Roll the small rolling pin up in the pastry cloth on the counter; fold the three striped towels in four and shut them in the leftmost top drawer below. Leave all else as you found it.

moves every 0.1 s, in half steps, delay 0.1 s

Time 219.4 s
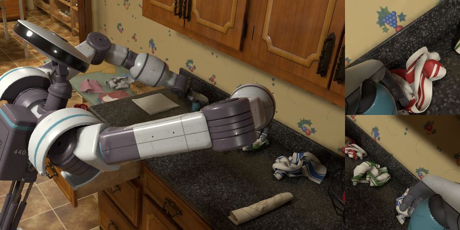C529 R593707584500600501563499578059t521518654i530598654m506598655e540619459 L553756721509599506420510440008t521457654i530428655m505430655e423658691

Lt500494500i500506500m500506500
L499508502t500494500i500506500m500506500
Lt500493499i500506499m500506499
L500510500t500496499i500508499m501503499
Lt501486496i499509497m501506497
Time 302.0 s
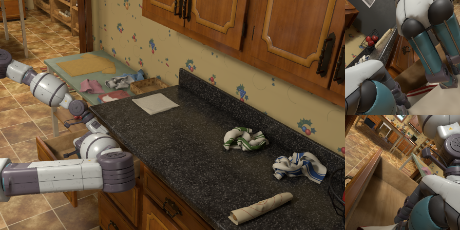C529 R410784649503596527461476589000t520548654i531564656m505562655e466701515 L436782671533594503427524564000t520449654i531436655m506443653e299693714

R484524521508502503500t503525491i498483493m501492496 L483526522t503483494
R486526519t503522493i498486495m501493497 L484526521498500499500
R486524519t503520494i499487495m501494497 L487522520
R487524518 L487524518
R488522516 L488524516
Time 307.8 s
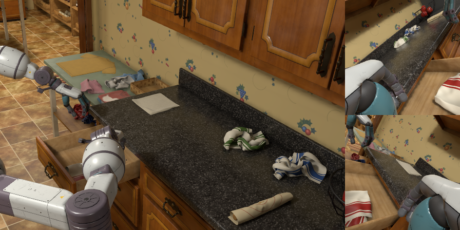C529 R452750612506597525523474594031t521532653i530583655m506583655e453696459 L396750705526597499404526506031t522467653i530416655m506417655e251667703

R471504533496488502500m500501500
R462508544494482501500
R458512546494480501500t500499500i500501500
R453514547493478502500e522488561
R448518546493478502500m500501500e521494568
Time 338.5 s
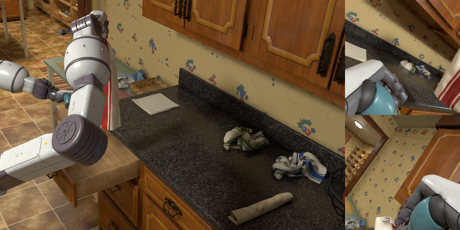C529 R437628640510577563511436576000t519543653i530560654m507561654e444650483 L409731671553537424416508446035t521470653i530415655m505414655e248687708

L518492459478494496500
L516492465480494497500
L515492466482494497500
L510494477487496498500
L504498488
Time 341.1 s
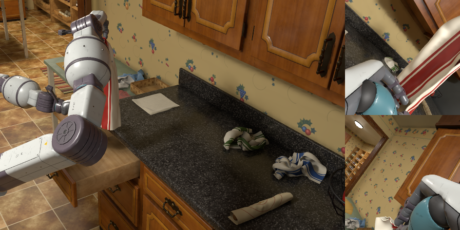C529 R437628640510577563511436576000t519543653i530560654m507561654e444651483 L425718635559515420420500441013t522457652i530424654m505423654e273715716

L515500476t499507502i500496501e532508501
L510502487i500494502e520506500
Lm500499500e507502500
L500498500
hold
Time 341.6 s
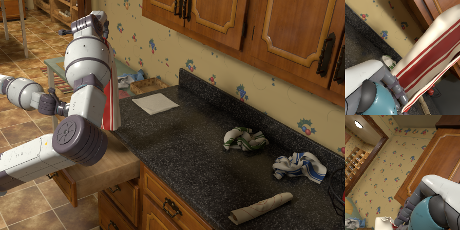C529 R437628640510577563511436576000t519543653i530560654m507561654e444651483 L429718630559515420420500441017t521460653i530423654m506423655e280716717

hold
hold
hold
hold
hold
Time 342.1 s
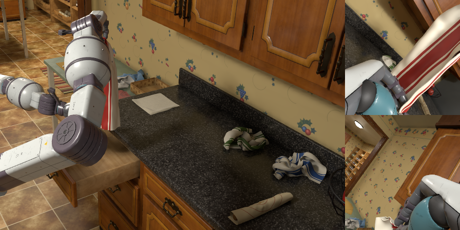C529 R437628640510577563511436576000t519543653i530560654m507561654e444651483 L429718630559514420420500441018t521461653i529423654m506423654e280716717

L495500496
L490500493
L490500490
L490500490
L493500490
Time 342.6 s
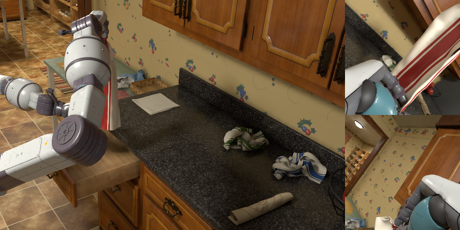C529 R437628640510577563511436576000t519543653i530560654m507561654e444651483 L428718628559514420420500440018t521461653i529423654m506423654e279717717

L499500492
L504500488
L508500486
L509500484
L510500487
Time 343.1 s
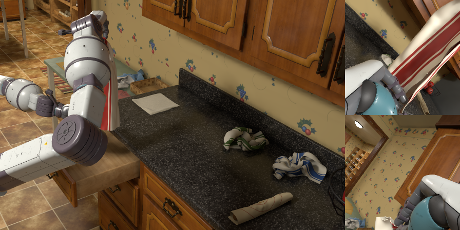C529 R437628640510577563511436576000t519543653i530560654m507561654e444651483 L428718625559515420420500441018t521461653i529423654m506423654e281717717

L506500492
hold
hold
hold
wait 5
L508500503
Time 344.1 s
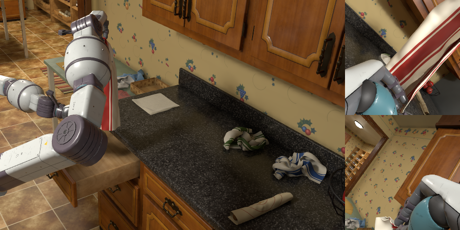C529 R437628640510577563511436576000t519543653i530560654m507561654e444651483 L429718624559514420420500441018t521461653i529423654m506423654e283718717

L512500507
L514500505
L510500500
L512498491
L512498487
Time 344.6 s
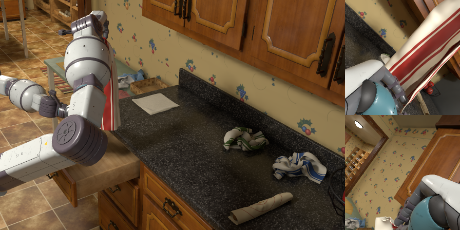C529 R437628641510577563511436576000t519543653i530560654m507561654e444651483 L432718625559515420420500441018t521461653i529423654m506423654e285718717

hold
hold
hold
hold
hold
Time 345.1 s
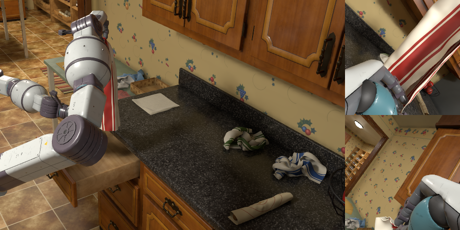C529 R437628641510577563511436576000t519543653i530560654m507561654e444651483 L433718623559514420420500441018t521461653i529423654m506423654e288718717

hold
hold
hold
hold
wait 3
L505500496
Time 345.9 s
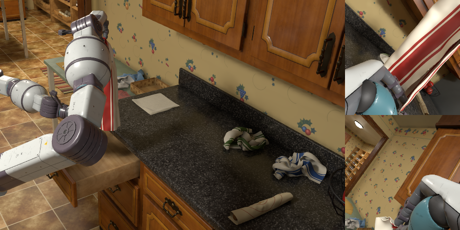C529 R437628640510577563511436576000t519543653i530560654m507561654e444651483 L433718623559515420420500441018t521461653i529423654m506423654e288718717

L509500494
L512500491
L510500493
L506500495
L503500500
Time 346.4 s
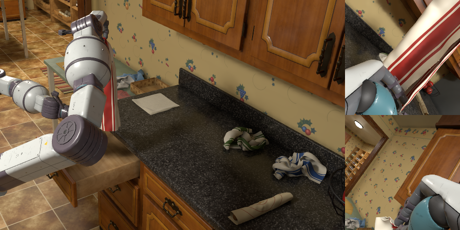C529 R437628640510577563511436576000t519543653i530560654m507561654e444651483 L435718622559515420420500441018t521461653i529423654m506423654e291718716

hold
hold
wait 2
Lt500497500i500503500m500503500
Lt500495500i500504500m500505500
Li500505500m500505500
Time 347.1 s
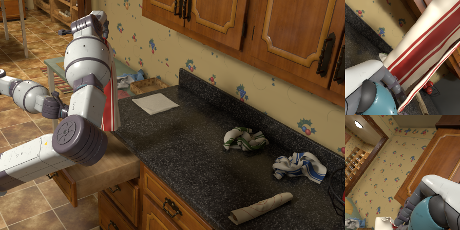C529 R437628640510577563511436576000t519543653i530560654m507561654e444651483 L435718622559515420420500441017t521460653i529423654m506423654e291718716

Lt500495500i500505500m500505500
Lt500496500i500505500m500505500
Lt500496500i500505500m500505500
Lt500496500i500505500m500505500
Lt500496500i500505500m500505500
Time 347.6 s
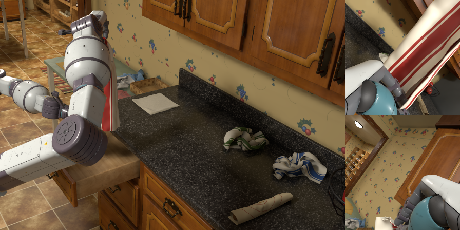C529 R437628640510577563511436576000t519543653i530560654m507561654e444651483 L435718622559515420420500441002t521453653i529431655m506432655e291718716

Lt500496500i500506500m500505500
Lt500494500i500507499m500505500
Lt501493500
Lt501491498i500508498m500503499
Lt503478492i499516494m501508496
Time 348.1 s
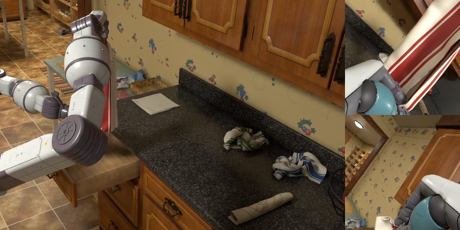C529 R437628640510577563511436576000t519543653i530560654m507561654e444651483 L435718622559515420420500441000t520452655i530434656m506437655e291718716

Lt504466486i498524490m501512494
Lt505462483i498527488m501513493
hold
hold
Lm503509495
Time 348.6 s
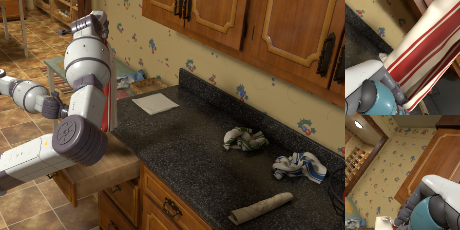C529 R437628640510577563511436576000t519543653i530560654m507561654e444651483 L435718622559515420420500441000t520450654i531436655m504441654e291718716

hold
hold
hold
hold
hold
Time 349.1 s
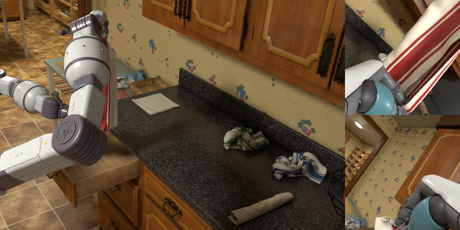C529 R437628641510577563511436576000t519543653i530560654m507561654e444651483 L435718622559514420420500441000t518449654i530438655m504440654e291718716

L501500498t508465484
hold
hold
hold
L501502498m503512493
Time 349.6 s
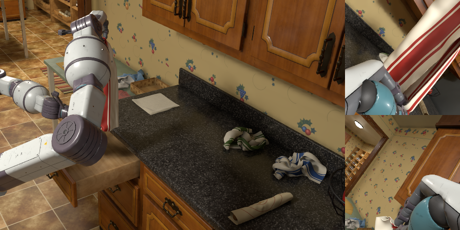C529 R437628640510577563511436576000t519543653i530560654m507561654e444651483 L435718621559514420420500440000t517449654i530438655m504439655e291718716

hold
hold
hold
hold
hold
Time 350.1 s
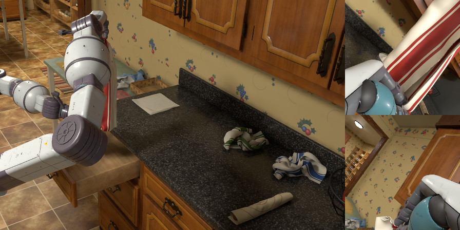C529 R437628640510577563511436576000t519543653i530560654m507561654e444651483 L436718622559515420420500441000t518449654i530439655m508437656e292718716

hold
hold
hold
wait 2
R501502498 L498498503
R507506490499500504500 L488494516507498500500
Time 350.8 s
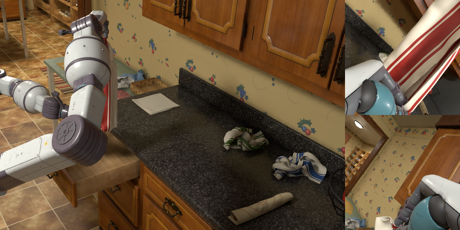C529 R437628640510577563511436576000t519543653i530560654m507561654e444651483 L436718622559514420420500441000t517449654i530439654m509436656e292718716

R516512479501502508500 L477488530514498501500
R522516471502502511500 L469480542519496502500
R523520470500502513500 L465476547520496503500
R526524469499502514500 L465472551522494504500
R527528468501502516500 L465470551525494504500
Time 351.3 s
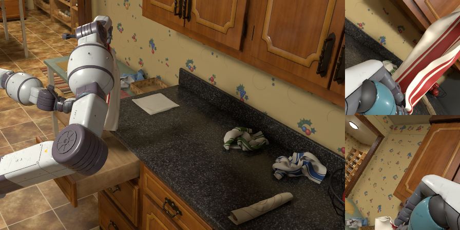C529 R441632635504577564517437575000t519543653i530560654m507561654e445655478 L429714631561525425421507439000t517449654i530439654m509436656e281708717

R528532466501502516500 L466464552526494505500
R529534464501504516500 L466460552528494506500
R528538466501504518500 L469454549531494506500
R524540468501502518500 L471452546531494506500
R526544469501502518500 L476448542531494506500
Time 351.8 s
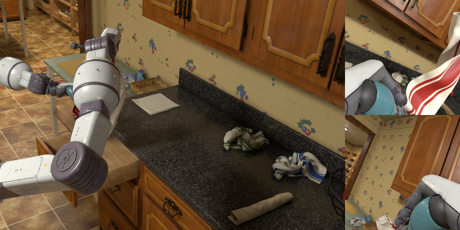C529 R448641626494576565529439574000t519543653i530560654m507561654e446663468 L420705645564544437425520437000t517449654i530439654m509436656e264691713

R524546471501504518500e504542468 L479444539531494506500
R523552472500504517500 L481440536531494506500
R522552471500502517500 L484436535529494504500
R519554474501502518500 L488432533529494504500
R518554476501502518500 L489430532526494505500e488462483
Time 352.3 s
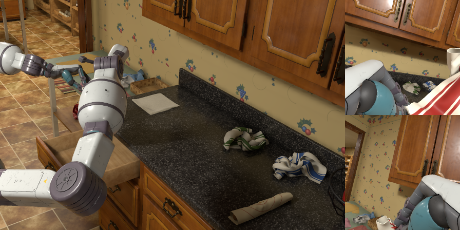C529 R453652619485574566539443573000t519543653i530560654m507561654e447674460 L416692654565559452427532440000t517449653i530439654m509436656e255677708

R517554478500504517500 L491430526526494505500
R514552481501502516500 L495430524525494504500
R512550484501502516500 L497432520523494502500
R510550483499502514500 L498436519520494503500
R508546486500502513500 L500442513519496504500
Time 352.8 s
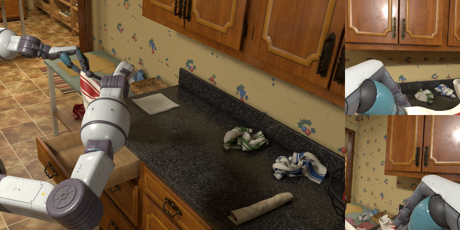C529 R456665614476570567549449571000t519543653i530560654m507561654e445682452 L413675662565570470428542444000t517449653i530439654m509436656e252667703

R508538489500502510500 L501448508518496503500
R505524494 L501466506
L500488503
R499502502500500500500
hold
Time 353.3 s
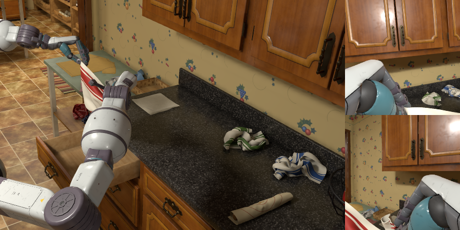C529 R457673611472568568553453570000t519543653i530560654m507561654e444686449 L414665664564574480429547447000t517449653i530439654m509436656e253660700

R500500500
hold
hold
R501498498
hold
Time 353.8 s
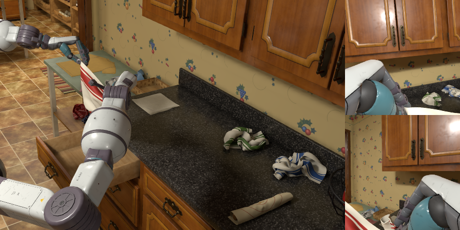C529 R457673611472568568553453570000t519543653i530560654m507561654e444686449 L414665664564574480429547447000t517449653i530439654m509436656e253661700

hold
hold
hold
Rt505523492i499489495m500497497
Rt503503498i500509501m499513500
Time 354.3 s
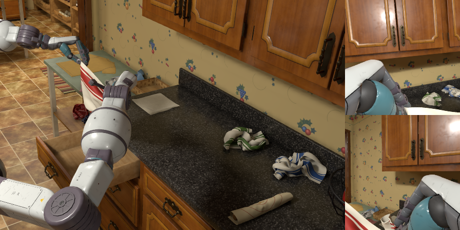C529 R457673611472568568553453570000t519543653i530560654m507561654e444686448 L413665664564574480429547447000t517449653i530439654m509436656e253661700

Rt502487501i500524501m499525502
Rt502482501i500527500m500520500
Ri500521499m500516500
Rt500493500i500509499m500506499
Ri500501500
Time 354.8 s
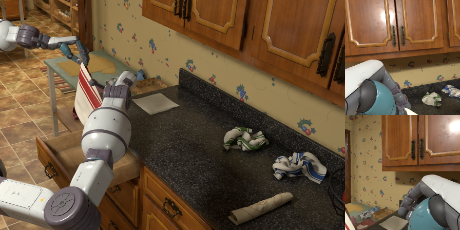C529 R457673611472568568553453570039t521528653i530588654m506587654e444686448 L413665665564574480429547447000t517449653i530439654m509436656e253661700

hold
hold
hold
hold
R507516488501502508500 L507480498507498500500e512488497
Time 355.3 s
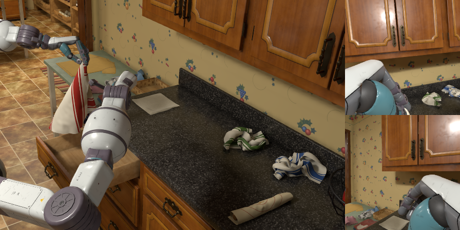C529 R457673611472568568553453570041t521527653i530588655m506588654e444686448 L413665665564574480429547447000t517449653i530439654m509436656e253661700

R515534476502504517500 L513460492513496502500
R522548467503504522500 L518446486518496503500
R519552467502504524500 L522440481520496503500
R516560472501504528500e491542476 L522438484523496502500
R510564480503504530500 L522436487525494504500
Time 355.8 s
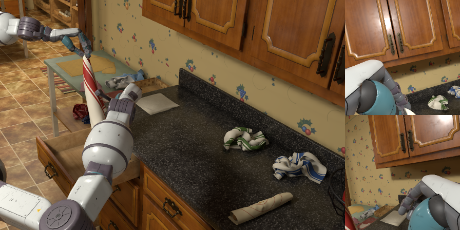C529 R461683605463562570563461567041t521527653i530588655m506588654e442692443 L417654662563577491430552452000t517449653i530439654m509436656e258652697

R508570486502504531500 L522438487525494504500
R507570488503506532500t500501500 L526438482526494502500e535446466
R502572491503506532500 L524440481526494502500e535450466
R498574496502504531500t500501500i500499500m500499500 L524444481523494502500e535452463
R490570507501504528500 L524448481519496502500
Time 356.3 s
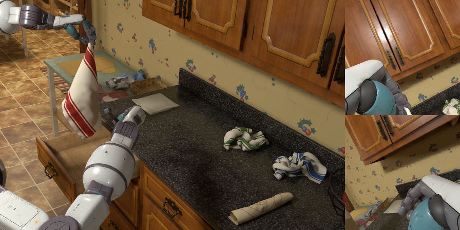C529 R462700602451547573574479563040t521528653i530588655m506588654e439701437 L423638659561579512430560461000t517449653i530440654m509436656e267638688

R484570518502504527500t500501500i500499500 L523454482516496502500
R477564528502504524500t500503500i500498500 L521460486514496501500
R473562532500504523500t501507499i500496499m500499500 L518464486512496501500
R472554534501504518500t500501500i500499500m500500501 L515472486512498501500
R474546531501504516500i500501500m500499500 L514476488510498500500
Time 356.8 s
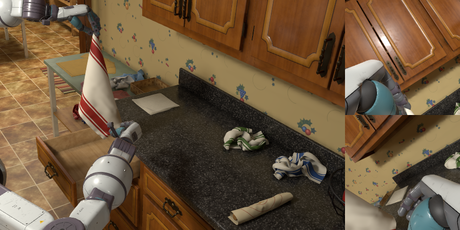C529 R457715607445535575579494561035t522531653i530585654m506587654e441704438 L428628656559578523430563466000t517449653i530439654m509436656e274628680

R484528518500502510500 L508488493
R492510507t500498500
hold
hold
hold
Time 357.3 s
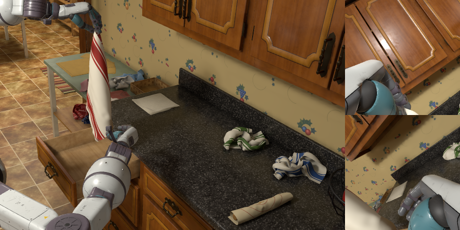C529 R453721611443531576580500560036t521530653i530586654m506586654e443703441 L430625655559577527430564468000t517449653i530439654m509436656e276625677

L501500498
hold
R502502501
hold
hold
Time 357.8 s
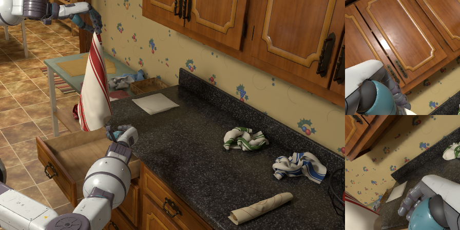C529 R453721611443531576580500560036t521530653i530586654m506586654e443703441 L430625654559577527430564468000t517449653i530439654m509436656e276625677

hold
hold
hold
hold
hold
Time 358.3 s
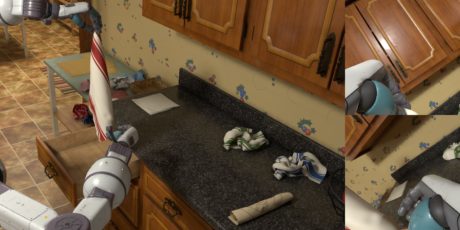C529 R453721611443531576580500560036t521530653i530586654m506586654e443703441 L430625654559577527430564468000t517449653i530439654m509436656e276625677

hold
hold
hold
hold
hold
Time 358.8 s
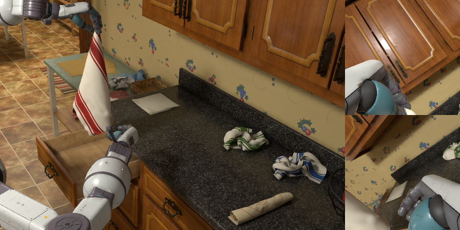C529 R453721611443531576580500560036t521530653i530586654m506586654e443703441 L430625654559577527430564468000t517449653i530439654m509436656e276625677

hold
hold
hold
hold
hold
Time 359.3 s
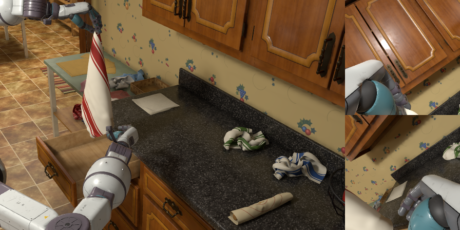C529 R453721611443531576580500560036t521530653i530586654m506586654e443703441 L430625654559577527430564468000t517449653i530439654m509436656e276625677

hold
L500500500502500501500
hold
hold
hold
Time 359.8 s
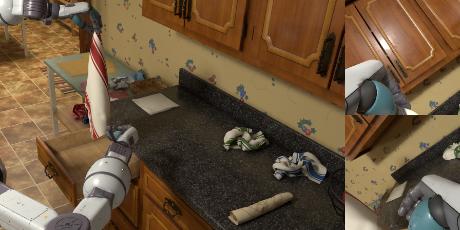C529 R453721611443531576580500560036t521530653i530586654m506586654e443703441 L430625654558577527430564469000t517449653i530439654m509436656e276625677

hold
hold
hold
hold
hold
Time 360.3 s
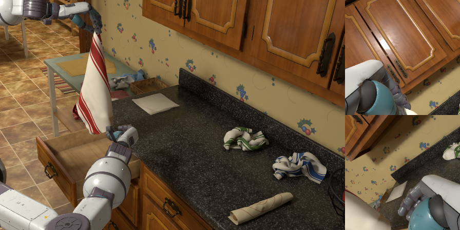C529 R453721611443531576580500560036t521530653i530586654m506586654e443703441 L430625654558577527430564469000t517449653i530439654m509436656e276625677

hold
hold
hold
hold
hold
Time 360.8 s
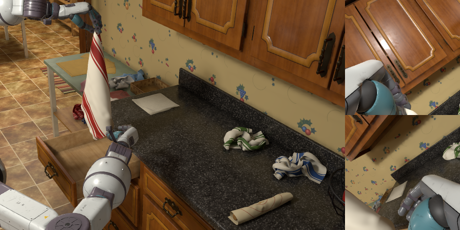C529 R453721611443531576580500560036t521530653i530586654m506586654e443703441 L430625654558577527430564469000t517449653i530439654m509436656e276625677

hold
hold
hold
hold
hold
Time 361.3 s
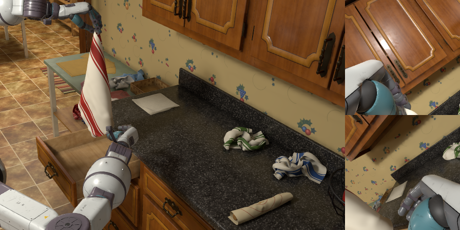C529 R453721611443531576580500560036t521530653i530586654m506586654e443703441 L430625654558577527430564469000t517449653i530439654m509436656e276625677

hold
hold
L500500500500506500500
L500500500500512500500
L499500502500516500500
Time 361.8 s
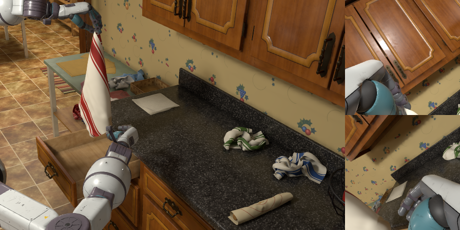C529 R453721611443531576580500560036t521530653i530586654m506586654e443703441 L430625654559577526430564470000t517449653i530439654m509436656e276625678

L499500502500518500500
L497500500500520500500
L497500500498520499500
L497500500498522499500
L498500499500524500500e501534533
